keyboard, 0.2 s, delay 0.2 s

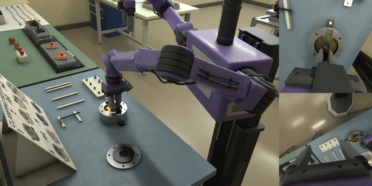R -47 358 1168, 0 100 0, 25 0 -97, 94. L -92 617 874, 0 100 0, 83 0 55, 19. Base. Camera 680, 1 53 85, 100 -2 0

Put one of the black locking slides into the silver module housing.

L> d2 f3 x19
